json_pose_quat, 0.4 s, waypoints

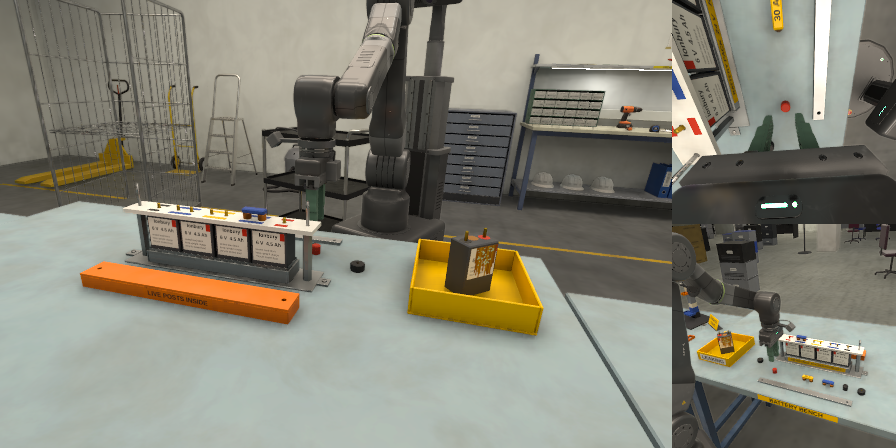R 497 96 82, 0 0 -100, -92 -40 0, 32. Base. Camera 1039 566 321, -75 -58 -33, -62 78 3
{"arm": {"position": [0.497, 0.096, 0.082], "rotation": [0.001, 0.837, -0.547, 0.000], "gripper": 0.032}, "base": [0.000, 0.000, 0.000]}

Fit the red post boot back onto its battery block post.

{"arm": {"position": [0.494, 0.097, 0.019], "rotation": [0.001, 0.837, -0.547, -0.001]}}
